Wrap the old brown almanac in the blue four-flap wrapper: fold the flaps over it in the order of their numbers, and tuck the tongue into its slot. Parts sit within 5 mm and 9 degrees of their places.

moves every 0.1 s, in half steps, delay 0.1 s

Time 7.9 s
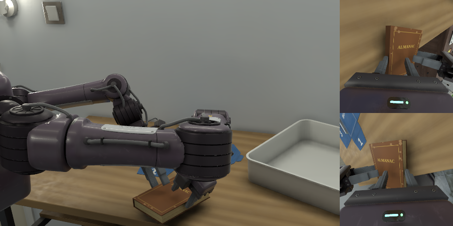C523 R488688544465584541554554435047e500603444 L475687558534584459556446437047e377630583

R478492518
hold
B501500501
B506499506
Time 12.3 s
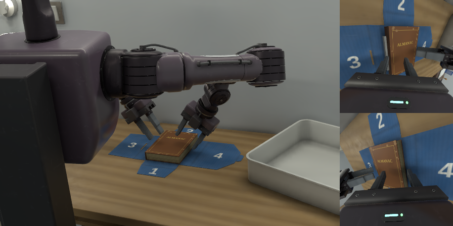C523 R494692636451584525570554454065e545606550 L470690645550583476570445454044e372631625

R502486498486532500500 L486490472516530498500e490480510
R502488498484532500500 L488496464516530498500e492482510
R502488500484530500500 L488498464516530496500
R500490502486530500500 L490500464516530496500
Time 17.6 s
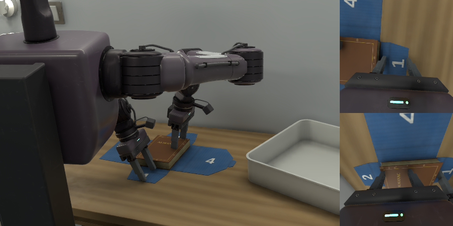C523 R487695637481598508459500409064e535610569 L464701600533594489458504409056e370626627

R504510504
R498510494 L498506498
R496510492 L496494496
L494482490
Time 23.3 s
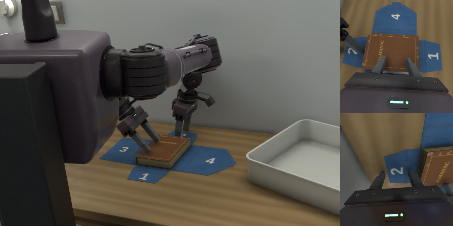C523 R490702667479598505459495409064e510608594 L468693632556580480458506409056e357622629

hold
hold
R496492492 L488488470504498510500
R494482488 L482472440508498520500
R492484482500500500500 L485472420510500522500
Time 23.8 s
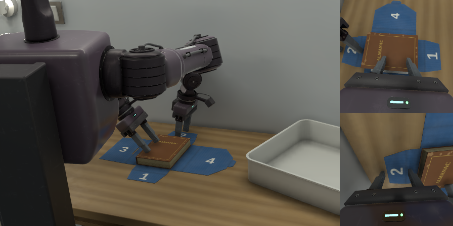C523 R490702667479598505459496409065e511608593 L467693630554582481459505409056e357621629

R492496478 L489490408510500522500
R494510484 L493500406508498522500
R496518494 L493506410508498520500
R498512498 L485526422506500514500
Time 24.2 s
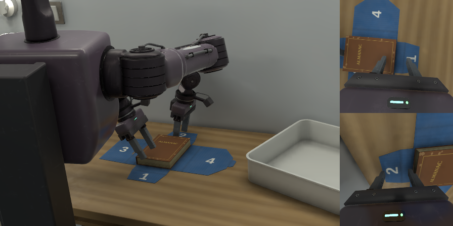C523 R489701664479598505458496409065e515607591 L465690611539591487459505409056e365619630

R498506494 L482544438502500506500
L486546466500500502500
R498506496 L494538490
L500526500
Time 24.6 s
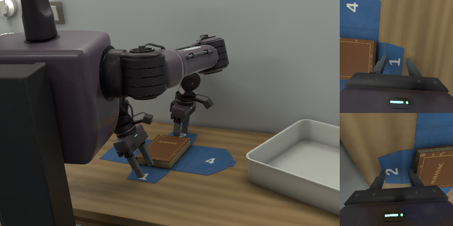C523 R489702664479598506458497409064e515608591 L462698598533594489459504409056e370623628

L500518502
L502508508
L504502512
L506502516
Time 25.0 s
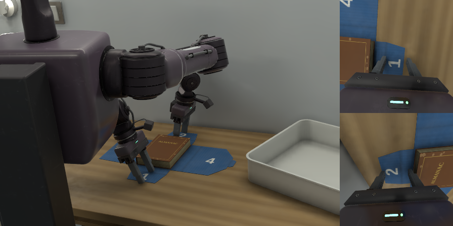C523 R489702664480598506458497409064e514608591 L463702598533594489458504409057e370625628

L506500514
L502492510
L500484506
L500486504
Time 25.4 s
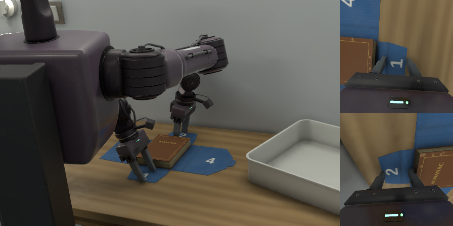C523 R489702664480598506458497409065e514608591 L463701600533594488458503409057e370624628

hold
L500496502
hold
hold
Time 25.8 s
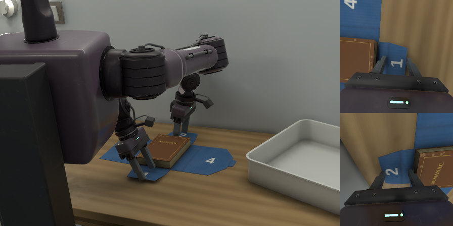C523 R489702664480598506458497409065e514608591 L463700600533594489458504409057e370623628

hold
hold
hold
L500500500
hold
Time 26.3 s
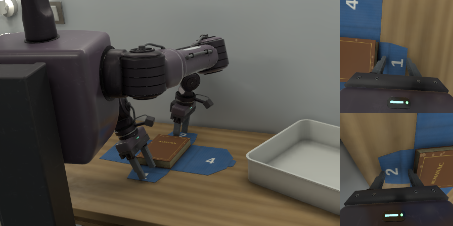C523 R489702664480598506458497409065e515608591 L463699600533594489459504409056e370623628

hold
hold
L496500492
L494504488
L494510492
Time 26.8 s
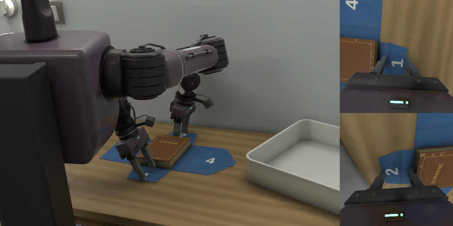C523 R489702664480598506458497409064e515608591 L463700600533594489459504409056e370623628

L498512500
L502506510
L506498514
L506488510
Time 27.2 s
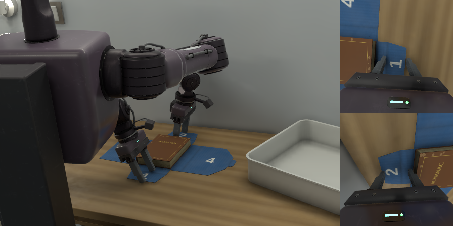C523 R489702664480598506458497409065e515608591 L463702600533594489458504409056e370624628

L504478508
L502474506512500494500
L502476506520500490500
L502476510522498488500
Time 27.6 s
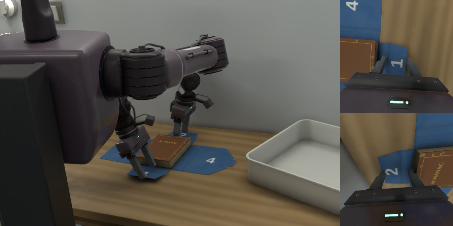C523 R489702664480598506458497409065e514608591 L464698600534594491458507410058e370623628

L504476514522498490500
L504480518516500492500
L506486522508500492500
L504484526504500492500
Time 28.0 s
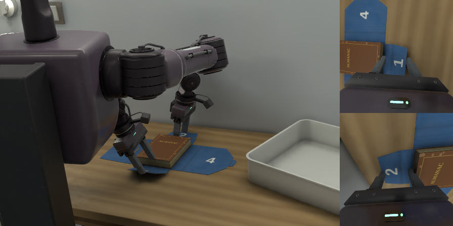C523 R489702664480598506458497409066e514608591 L464693602540591504459522411058e369621629

L502478526500502492500
L500472530498502492500
L500470536496502492500
L500472540494502490500
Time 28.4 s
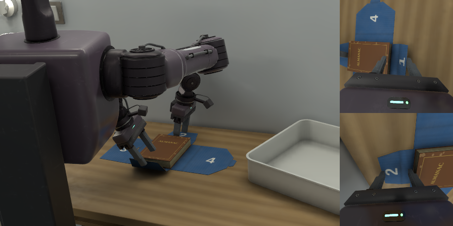C523 R489702665480598506458497409065e515608591 L465689608545589503460524412057e364619630

L502476542492504488500
L502482546490504488500
L504490548490502490500
L506500548488502492500
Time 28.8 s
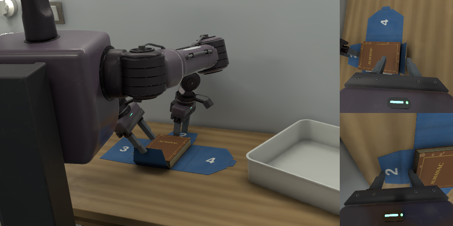C523 R489702664480598506458497409065e515608591 L465684618552585497459522411056e356617630

L506508546488502494500
L506514540488502496500
L508520536486502498500
L506524528486500500500
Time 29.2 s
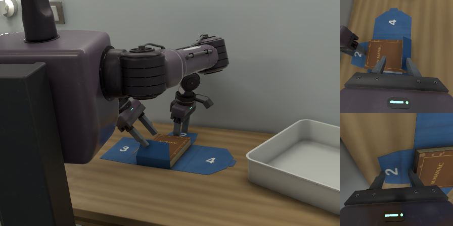C523 R489702664480598506458497409065e515608591 L467685628556582488459515410057e354618630

L502526518488500502500
L500526508492500502500
L500522502
L498518498
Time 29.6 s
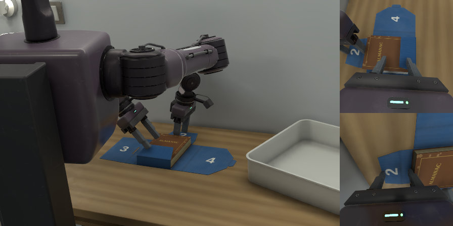C523 R489702665480598506458497409065e515608591 L468691633556580480458506409056e358620629

L498516498
hold
L498510496
hold
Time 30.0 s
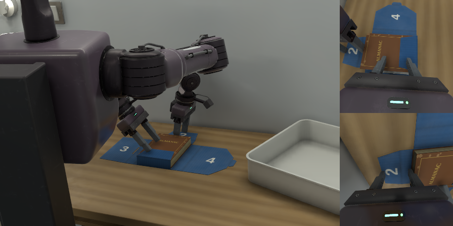C523 R489702665480598506458497409065e515608591 L468693633556580480458506409056e358620629

hold
R496506490498500502506
R496508488 L498510494
R494508488 L496510492
R494508486 L494510490
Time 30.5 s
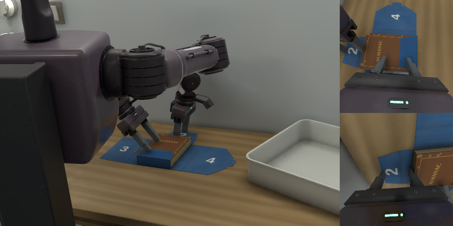C523 R489702665479598507458498409065e515608590 L468693633556580480459506409056e358621629

L494510488
R496506492496500500496
R500494500
R504484510
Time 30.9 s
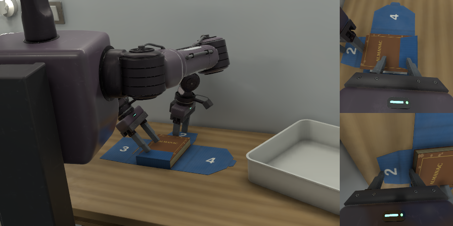C523 R489702664480598506458497409070e515608590 L467693632556580479458506409056e357621629

R508486516
R508496514
R504508506
R500516500
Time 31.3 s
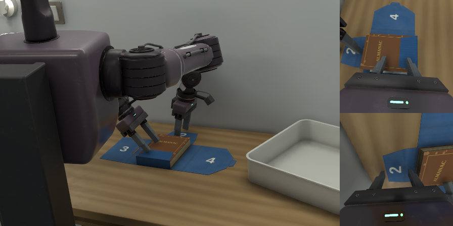C523 R490700667480598505458496409065e511607593 L467693632556580479458506409056e357621629

R500512498
hold
R498504496
hold
hold
